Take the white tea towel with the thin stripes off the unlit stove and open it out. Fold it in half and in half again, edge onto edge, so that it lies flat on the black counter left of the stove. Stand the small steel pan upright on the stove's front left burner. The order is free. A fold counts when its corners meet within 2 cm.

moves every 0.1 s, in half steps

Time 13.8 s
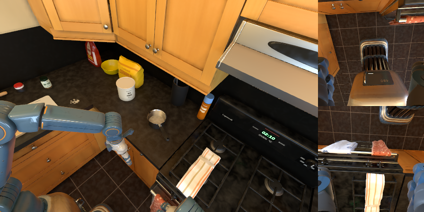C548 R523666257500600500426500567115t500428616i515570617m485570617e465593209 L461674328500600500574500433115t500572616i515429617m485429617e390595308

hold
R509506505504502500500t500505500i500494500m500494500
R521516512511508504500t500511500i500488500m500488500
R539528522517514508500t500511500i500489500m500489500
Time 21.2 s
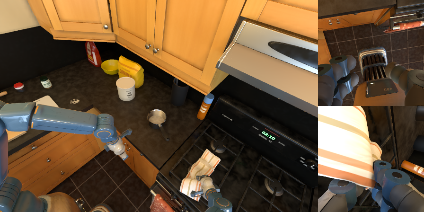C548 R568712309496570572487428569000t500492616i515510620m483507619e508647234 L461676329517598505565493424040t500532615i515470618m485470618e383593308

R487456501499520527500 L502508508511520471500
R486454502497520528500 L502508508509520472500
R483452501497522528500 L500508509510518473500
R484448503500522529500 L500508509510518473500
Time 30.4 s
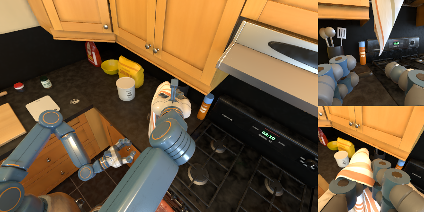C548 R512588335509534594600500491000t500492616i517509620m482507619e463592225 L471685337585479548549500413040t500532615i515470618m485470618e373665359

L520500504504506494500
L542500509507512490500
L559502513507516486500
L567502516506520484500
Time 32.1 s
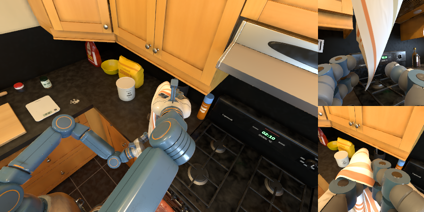C548 R512588335509534594600500491000t500492616i517509620m482507619e463592225 L502681345588462530532500405040t500532615i515470618m485470618e389669355

L500500500
hold
Lt500496501i500505500m500505500
hold
Lt500495500i500506500m500506500
Lt500494500i500506500m500506500
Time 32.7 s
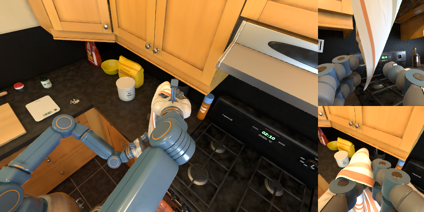C548 R512588335509534594600500491000t500492616i517509620m482507619e463592225 L502681345588462530532500405033t500529616i515474618m485474618e389669355

Lt500494500i500506500m500506500
Lt500495500i500506500m500506500
Lt500494500i500506500m500506500
Lt500494500i500506500m500506500
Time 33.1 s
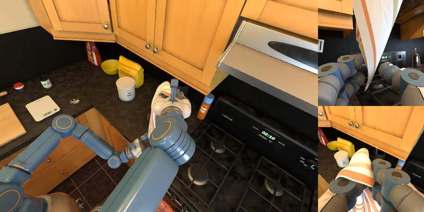C548 R512588335509534594600500491000t500492616i517509620m482507619e463592225 L502681345588462530532500405020t500522616i515480618m485480618e389669355

Lt500494499i500506499m500506499
Lt500494500i500507501m500507501
Lt500495500i500508502m500508502
Lt500495500i500508501m500508501
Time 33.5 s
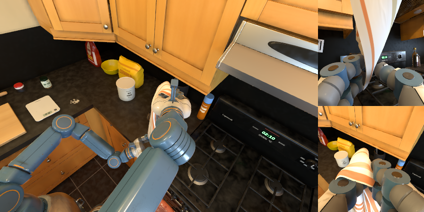C548 R512588335509534594600500491000t500492616i517509620m482507619e463592225 L502681345588462530532500405008t500516616i515486620m485486620e389669355

Lt500494500i500508499m500508499
Lt500494500
Lt500494500i500505498m500505498
Lt500494499
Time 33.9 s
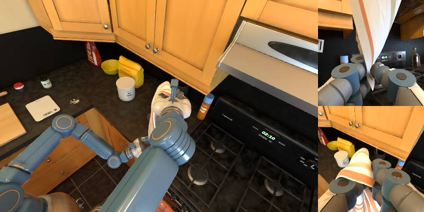C548 R512588335509534594600500491000t500492616i517509620m482507619e463592225 L502681345588462530532500405000t500510617i515492619m485492620e389669355

Lt500494499
Lt500496499
Lt500499499
Lt500494496
Lt500487491i500509495m500509495
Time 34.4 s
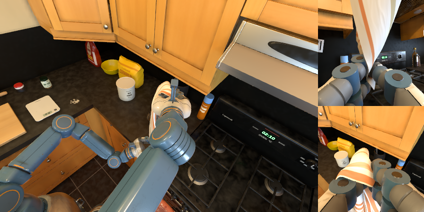C548 R512588335509534594600500491000t500492616i517509620m482507619e463592225 L502681345588462530532500405000t500507617i516492619m484492620e389669355

Lt500481485i500515491m501515491
Lt500480484i499516490m501516490
Lm501516490
R496502495498500501500 L491492500502500504500t500483486
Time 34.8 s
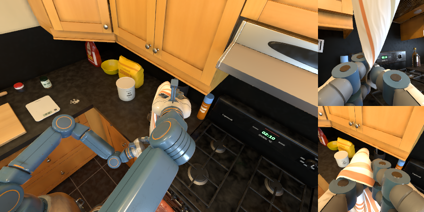C548 R512588335509534594600500491000t500492616i517509620m482507619e463592225 L502681345588462530532500405000t500504615i518494619m482493619e389669355

R491512489496498502500 L478478499503498512500
R483520482494498501500 L462462498507496519500
R478528475489498501500 L447450494509494524500
R474534472487498501500 L438444494510494531500
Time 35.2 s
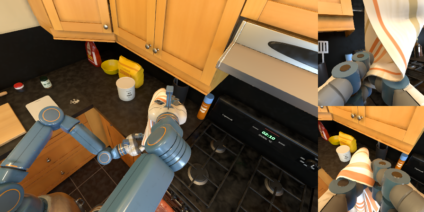C548 R508593331507540591600500492000t500492616i517509620m482507619e461591221 L492672344592476531534510407000t500501613i520495618m479495618e380655357

R474536472487498501500 L434440495511494533500
R473536471487498500500 L435440497511494533500t500485489i495514491m506514491
R473536471487498500500 L437440496511494533500i495516490m506514491
R476538471487496501500 L436438494511494533500
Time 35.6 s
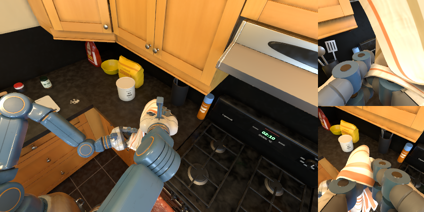C548 R503602325506549587600500494000t500492616i517509620m482507619e458589214 L477659344594497534534527410000t500499613i522498617m478498616e365625348

R476538471487496501500 L436438494511494533500
R475538474487498501500 L439438497511494533500t500487489
R476538476487498501500 L440436499510494531500
R477540478487498501500 L447438500511496528500
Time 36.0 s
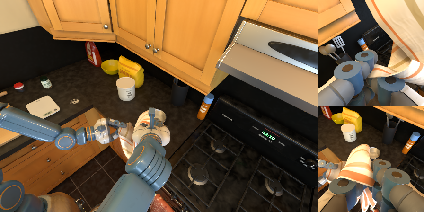C548 R497610320503557582600500496000t500492616i517509620m482507619e456589210 L464645343591516538529541414000t500498613i523500615m477499615e351597319

R479538479489496501500 L458448500512502525500
R483536482489496501500 L465456501511504524500e509452348
R486532484489498501500 L469462503509502520500
R487526491493498499500 L473462504506502513500
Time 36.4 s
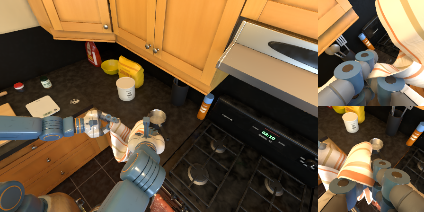C548 R494618316502563578600500498000t500492616i517509620m482507619e455589207 L456636343588528538520552417000t500498612i523500615m477500615e350586288

R486520493496498500500 L477470506505502511500
R490518492496498500500 L481474502505502511500
R493518490494500501500 L485476500505502511500
R491518491494500501500 L485476500505504511500
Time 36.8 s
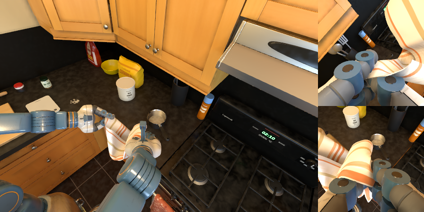C548 R492623314501566575600500499000t500492616i517509620m482507619e454589205 L452630344586534538514556418000t500498612i523500615m477500615e344587284

R490518493496498500500 L484470503507502506500e475506498
R491516495496498500500 L485472505507500506500e502496466
R494514492 L486480502504502509500
R494514492497498499500 L488486497502502510500
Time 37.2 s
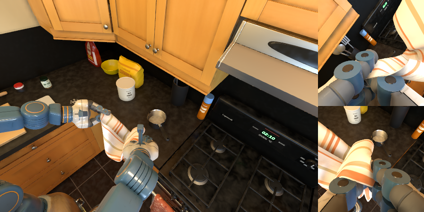C548 R490626312500568573600500500000t500492616i517509620m482507619e454589204 L449625344585537538509560421000t500498612i523500615m477500615e343587279

R493514494496498500500 L487484500502502510500
R491516495 L486482502502502510500
R493516494496500500500 L486482502504502509500
R494516492496500500500 L485478500504502509500t500488489
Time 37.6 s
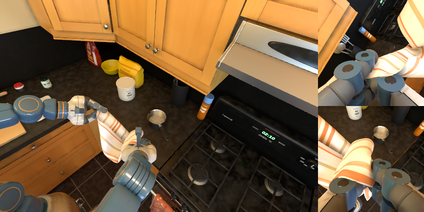C548 R488630311500570571600500501000t500492616i517509620m482507619e453589204 L446621345582542538504563422000t500498612i523500615m476501615e347586271

R483532488491498500500 L470456503509504516500e538500443
R476550482487496500500 L456438505514506525500e562502425
R475552479487496500500 L453434504513506529500e572504436
R479548479489496501500 L460440503513506527500e567504458
